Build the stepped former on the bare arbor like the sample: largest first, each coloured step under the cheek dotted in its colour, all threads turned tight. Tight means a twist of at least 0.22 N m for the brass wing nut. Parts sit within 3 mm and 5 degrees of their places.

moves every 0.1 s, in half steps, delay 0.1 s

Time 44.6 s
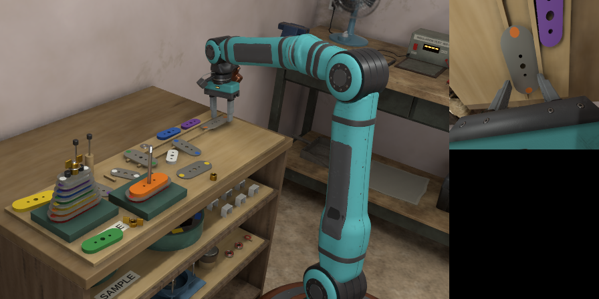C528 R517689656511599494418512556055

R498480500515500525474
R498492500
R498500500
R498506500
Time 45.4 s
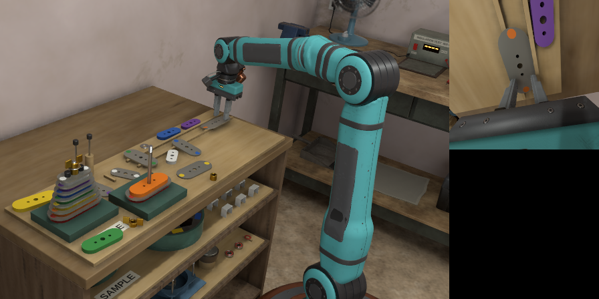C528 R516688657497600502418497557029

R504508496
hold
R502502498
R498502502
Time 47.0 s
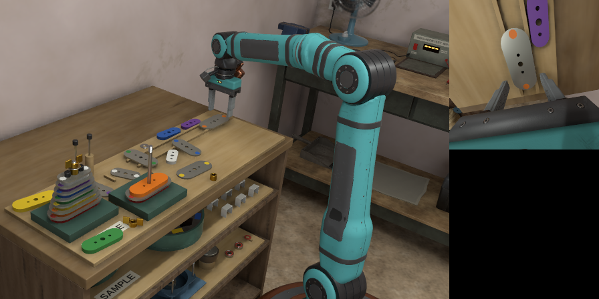C528 R515684658500600500418500557065

R500496498
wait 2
R500514498
R502530498
R502540498
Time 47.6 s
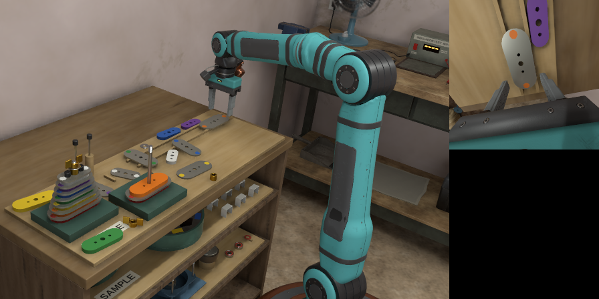C528 R515684658500600500418500557065

R502536498
hold
R500508498
hold
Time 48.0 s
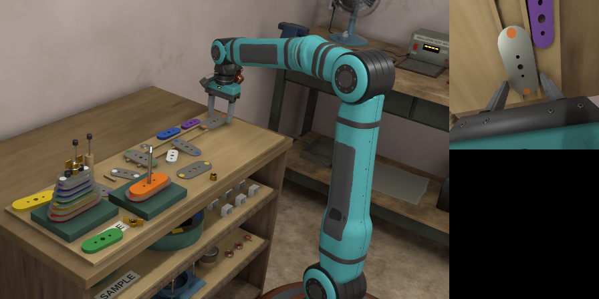C528 R515690658500600500418500557065

R500500498500500500483
hold
hold
hold
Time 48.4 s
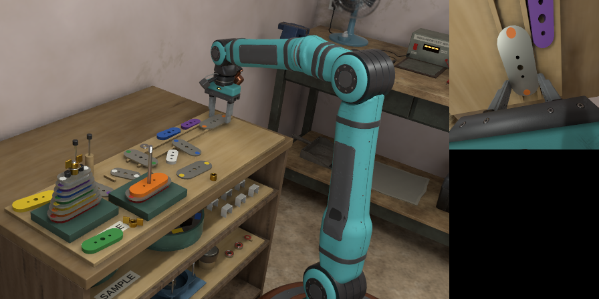C528 R515690658500600500418500557056

hold
R502498498500500500490
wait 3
R498482490
R493464476
R483450445
R472446413
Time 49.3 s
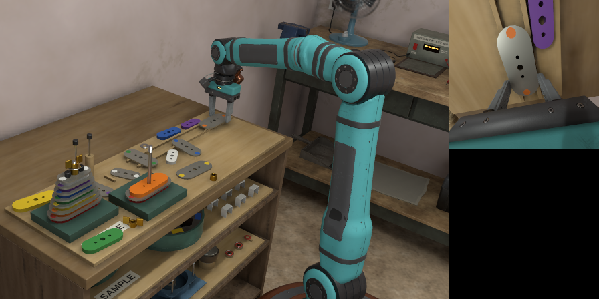C528 R515689657500600500418500557055

R462448384
R455448366
R453448356
R453446354
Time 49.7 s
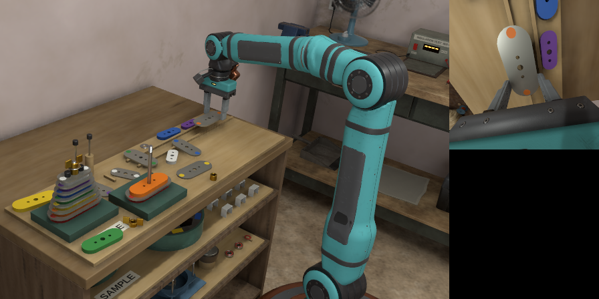C528 R509680641500600501418500557055

R451446352
R451446352
R451446352
R453446352
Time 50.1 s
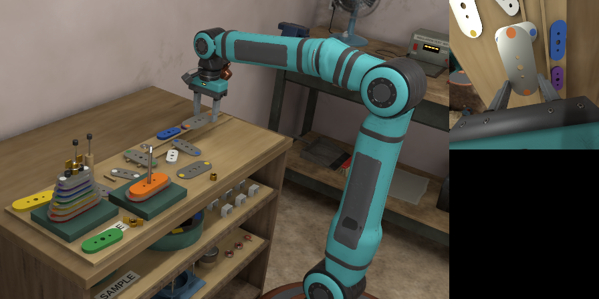C528 R501672618500600501418500557055

R453446354
R453446354
R451446354
R451446352
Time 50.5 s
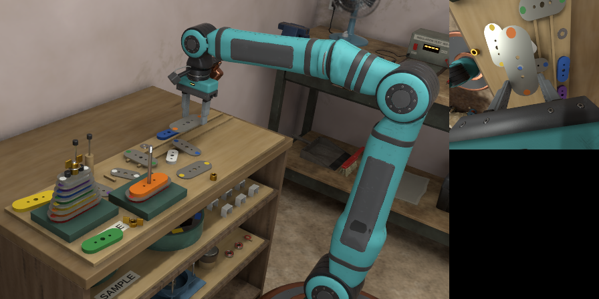C528 R493664594500600501418500557055

R451446352
R453448352
R455452356
R455460364
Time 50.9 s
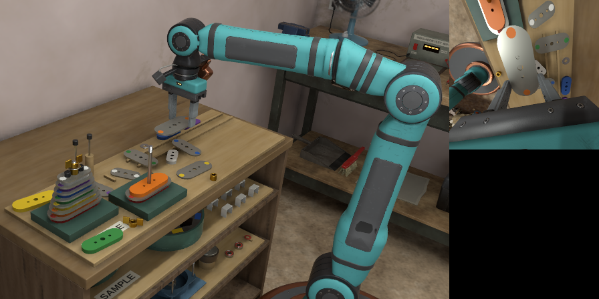C528 R485655571500600501418500557055

R460472376
R462486388
R469494405
R474500421
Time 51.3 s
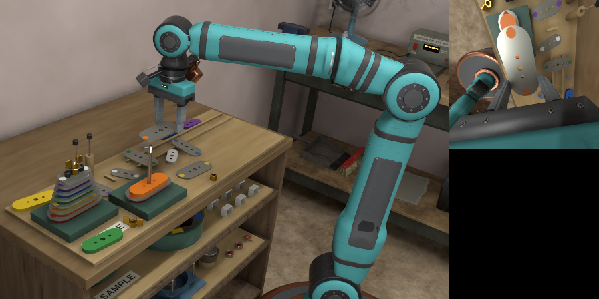C528 R478650550500600501418500557055

R483506443
R488512463
R495510480
hold
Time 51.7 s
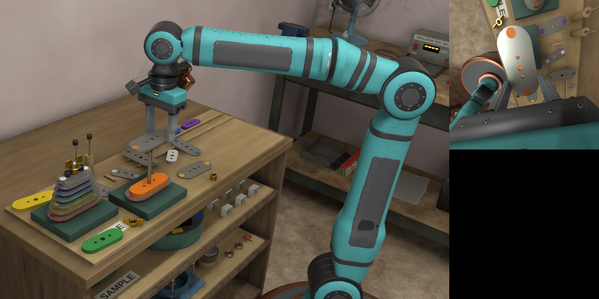C528 R475651539500600500418500557055

hold
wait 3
R504498502
hold
hold
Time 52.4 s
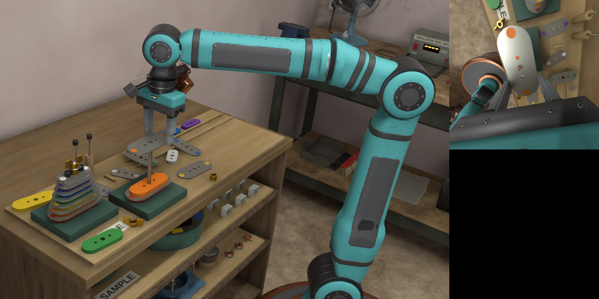C528 R474652538500600500418500557055

hold
hold
R504500500
R504506500
R504510500
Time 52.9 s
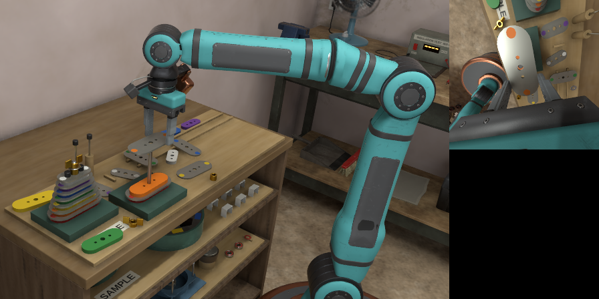C528 R475653538500600500418500557055

R502510500
hold
hold
hold
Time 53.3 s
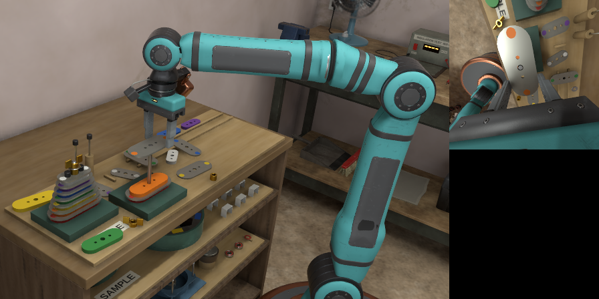C528 R474655538500600500418500557055

hold
R504504502
R504508502
R502512500
R502514500
R502514500
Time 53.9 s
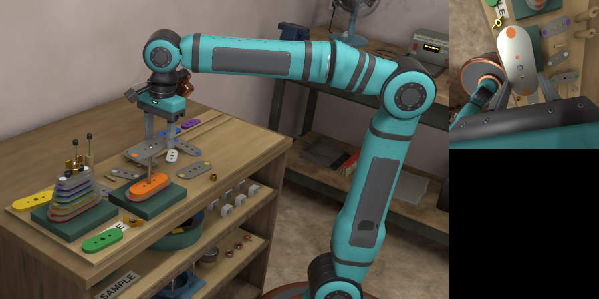C528 R475656538500600500418500557055

R502514500
hold
hold
hold
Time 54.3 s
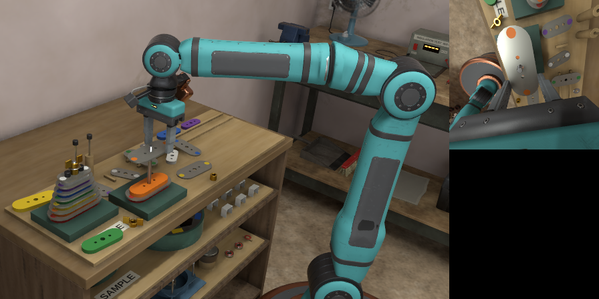C528 R474658538500600500418500557055

R504498500
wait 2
R502514500
R502532500
R502558500
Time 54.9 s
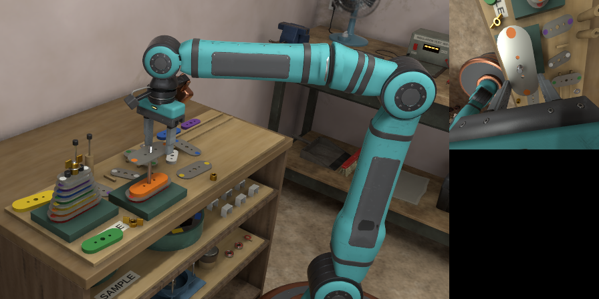C528 R475660538500600500418500557055

R502574500
R504582500
R504580500
R504566500
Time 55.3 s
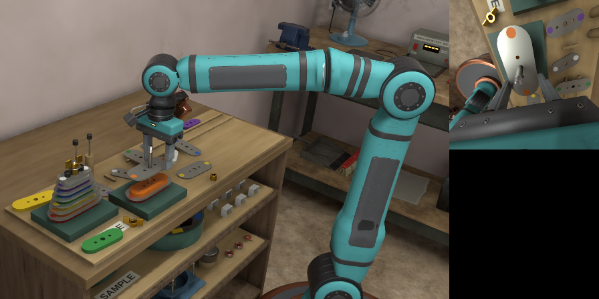C528 R475672538500600500418500557055

R502548500
R502528500
R502514500500500500510
R502504500500500500508
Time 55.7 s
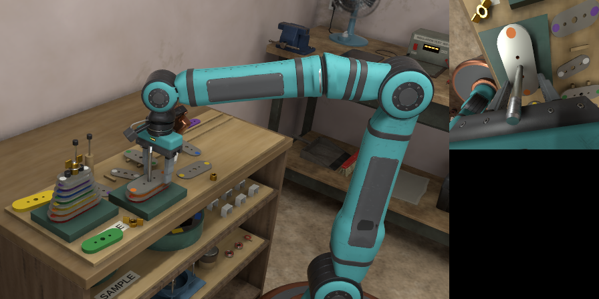C528 R475680538500600500418500557057

hold
hold
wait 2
R504476500
R502452500500500500487
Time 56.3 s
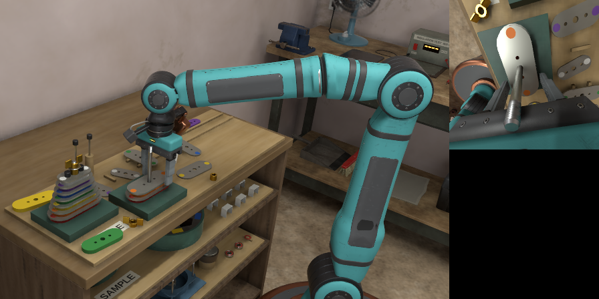C528 R474680538500600500418500557063

R494416498500492500500
R484388495500482500500
R471366489500466500500
R461360486500456500500
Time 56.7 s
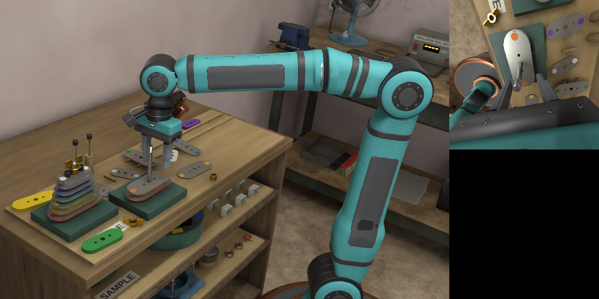C528 R473667538500600500415500552050

R451390482500442500500
R441430479500432500500
R435468475500424500500
R431486475498422500500
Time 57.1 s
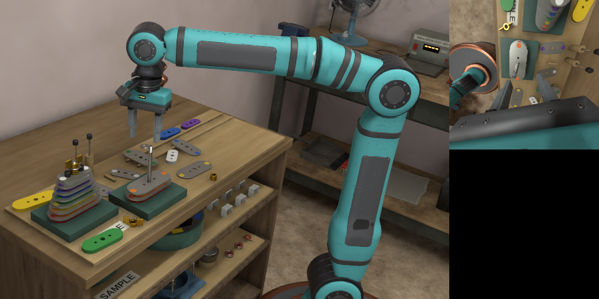C528 R465651535500600500403500523050

R431492475498422500500
R433492477498422502500
R433492475500422502500
R433492475500422502500
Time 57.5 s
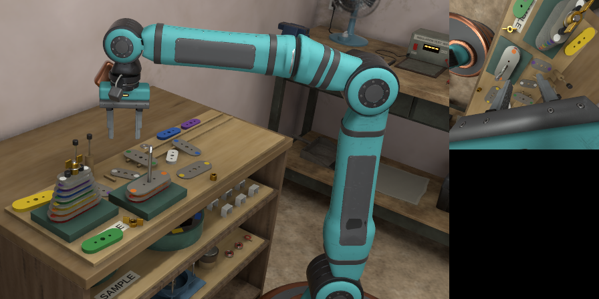C528 R453650531501600500402501479050

R431492475500422502500
R431494475500422500500
R433494477500422500500
R433494475500422500500
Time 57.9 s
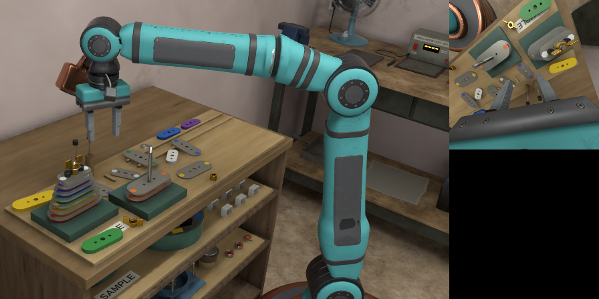C528 R441649527500600500421501439050

R433496475498422500500
R433496475498422500500
R433498477498422502500
R431502477500422502500
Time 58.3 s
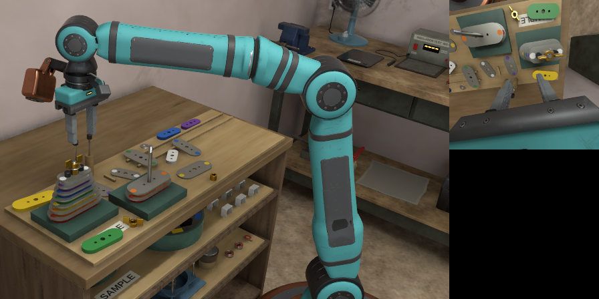C528 R430648523501600500455501411050

R433522477500422502500
R431546475500422500500
R433576475500422500500
R431592475498422500500
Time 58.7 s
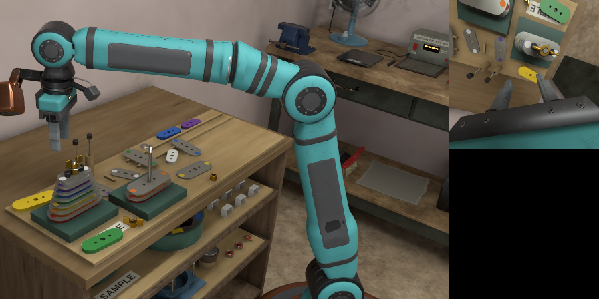C528 R418653519500600500497500400050

R433604475498422500500
R433606477498424500500
R437602477500426502500
R443592481500434502500
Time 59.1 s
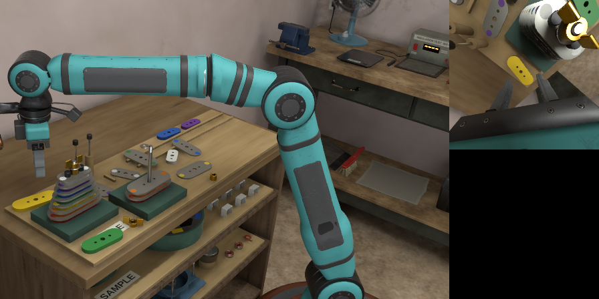C528 R407670515501600500540500408050

R455576484500446502500
R467558488500460500500
R482536493500476500500
R492516496
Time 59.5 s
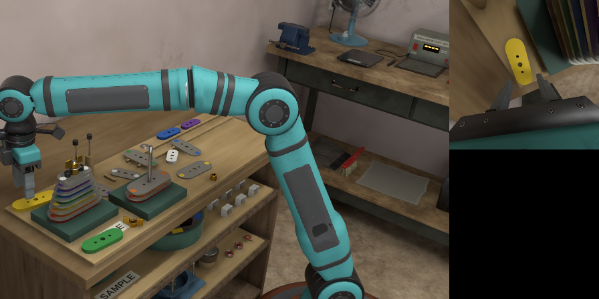C528 R399683513500600500565500424050

hold
hold
hold
R502516500
R504534502
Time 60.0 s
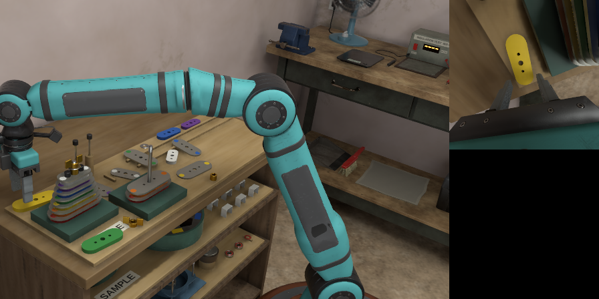C528 R398684513500600500567500426050

R504544502
R504538502
R504522500
hold
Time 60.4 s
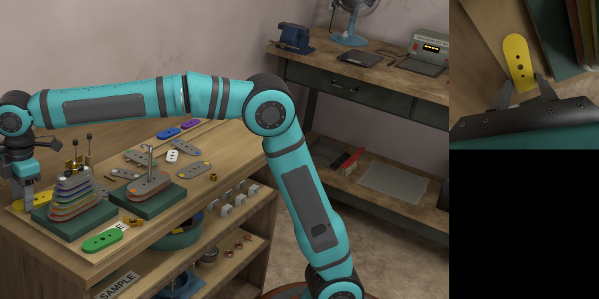C528 R399691513500600500567500426050

hold
R502496500500500500483
hold
hold
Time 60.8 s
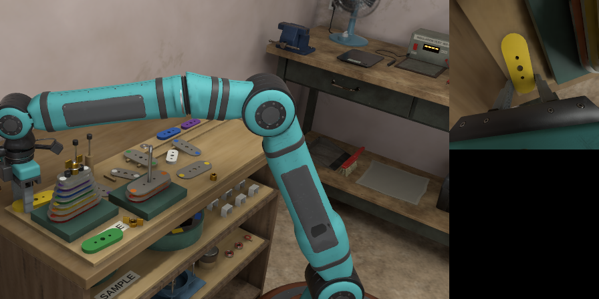C528 R399692513500600500567500426041

hold
hold
R502496500500500500491
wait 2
R506476502500502500500
R510450504500508502500
R522412507500520502500
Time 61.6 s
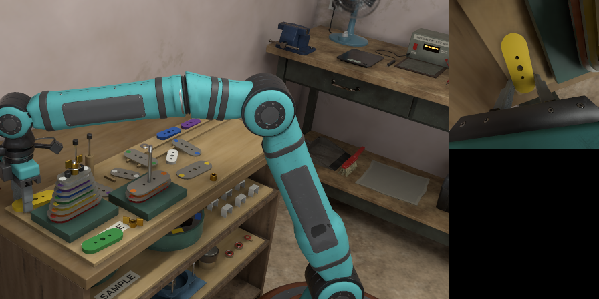C528 R399691513501600500567500426041

R535384510500536502500
R547360516500548500500
R555346517500556500500
R559342519500560500500
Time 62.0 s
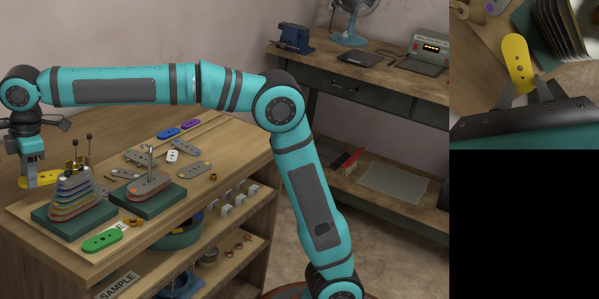C528 R404673514500600500551500414041

R561346521500564500500
R565382523500570500500
R569426525500574500500
R573468524500578498500
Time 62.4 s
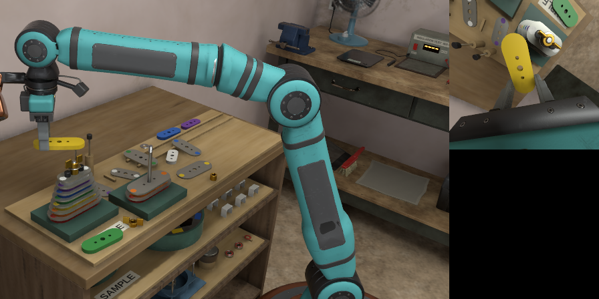C528 R413650518500600500517500401041

R577486524500578500500
R577494524500580500500
R577496524500580500500
R575498524500580500500
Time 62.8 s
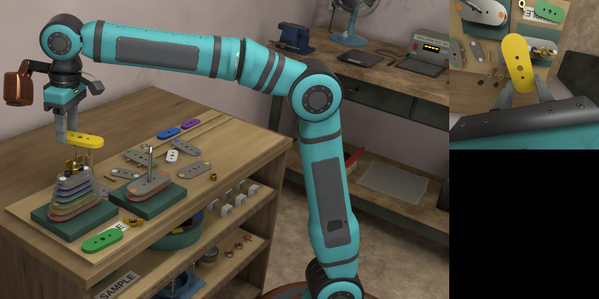C528 R425648522500600500473500404041

R575500524500580500500
R575500524500580500500
R577500524500580500500
R575500524500580500500
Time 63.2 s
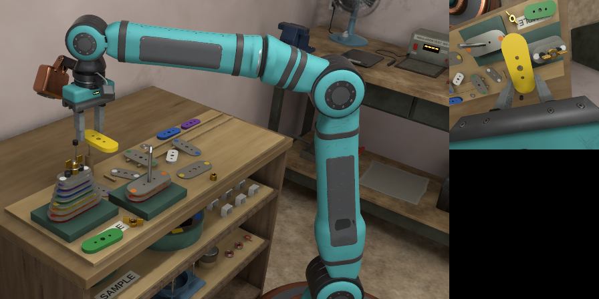C528 R437648526500600500433499426041

R575500524500580498500
R575500524500580498500
R575500526502580498500
R575500526502580500500
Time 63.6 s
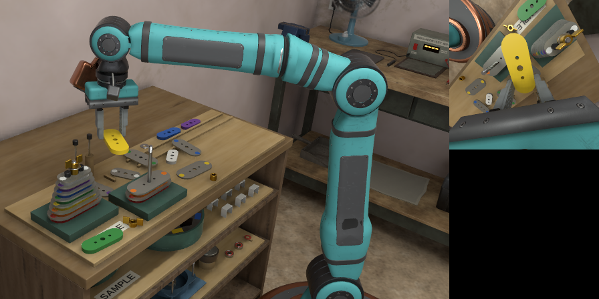C528 R449649530500600499407500463041

R575500524502580500500
R575500524500580500500
R575502524500580500500
R573500524500576500500
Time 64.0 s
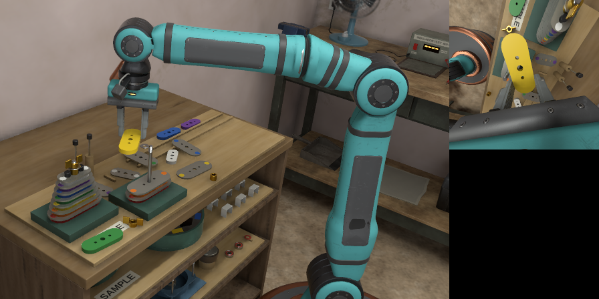C528 R460649534500600500400500507041

R569500523500572500500
R559500519500562500500
R549502516500550500500
R535506510500536498500
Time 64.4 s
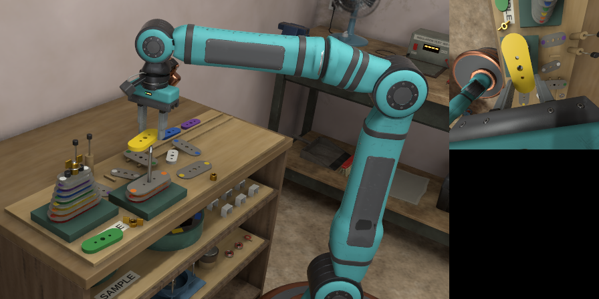C528 R471650537500600500411500545041

R524512507500524498500
R514510503
R508506502500506500500
hold
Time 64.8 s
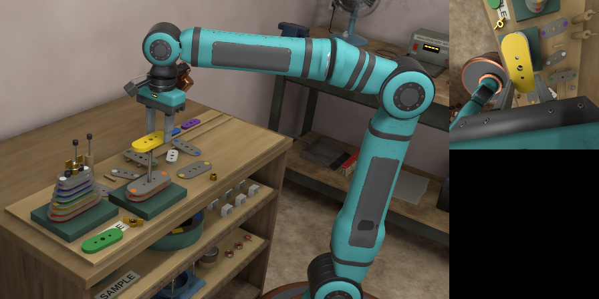C528 R474652538500600500418500557041

hold
hold
R502502500
R502506500
R502510500
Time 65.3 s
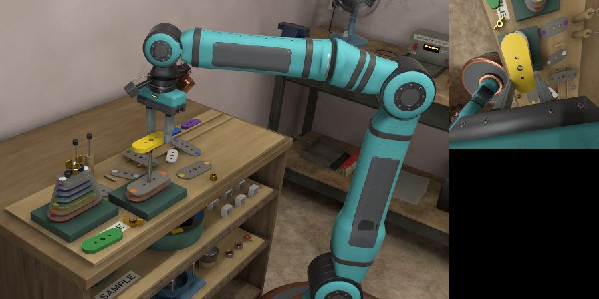C528 R475652538500600500418500557041

R502510500
hold
hold
hold
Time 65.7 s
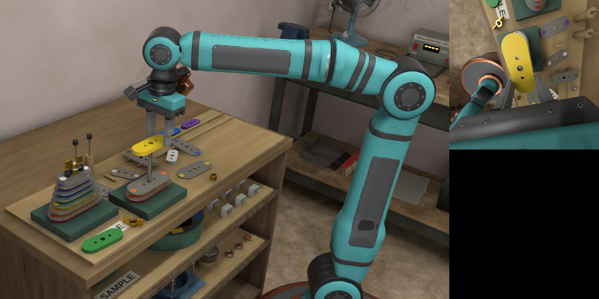C528 R475654538500600500418500557041

hold
R502502500
R502508500
R502512500
R502514500
R504514500
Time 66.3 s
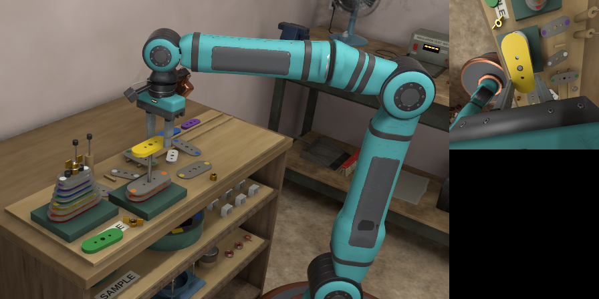C528 R474655538500600500418500557041

R504514500
hold
hold
hold
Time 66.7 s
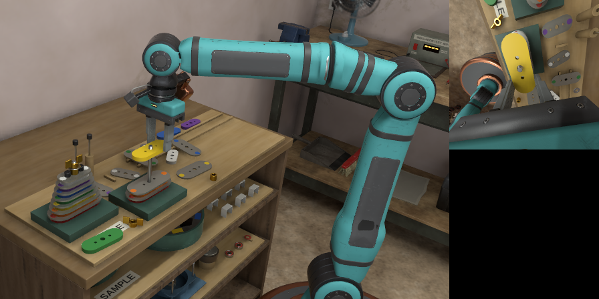C528 R475658538500600500418500557041

R502498500
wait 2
R502512500
R502530500
R502556500
R504572500
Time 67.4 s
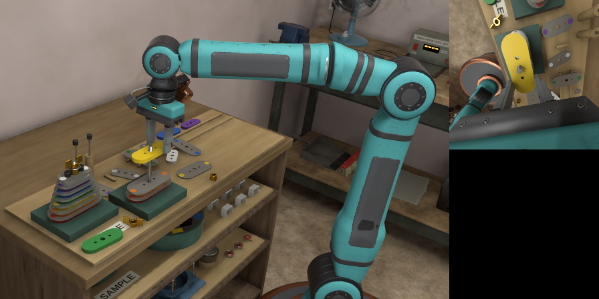C528 R474660538500600500418500557041

R504580500
R504576500
R502562500
R502546500
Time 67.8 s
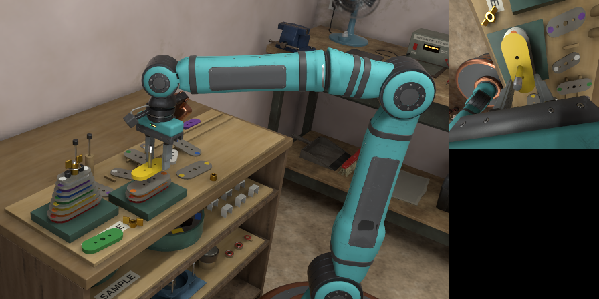C528 R475672538500600500418500557041

R502528500
R502512500500500500510
R502504500500500500508
hold
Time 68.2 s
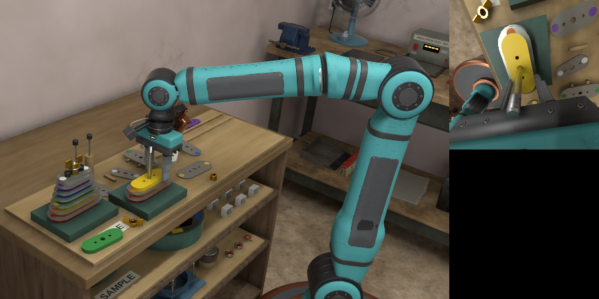C528 R474679538500600500418500557041

hold
hold
hold
hold
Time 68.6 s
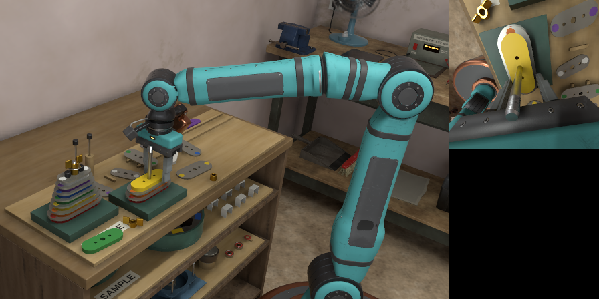C528 R474679538500600500418500557049

hold
R504478502
R508462508500500502512
R526462535500502502500
R547478564500504500500
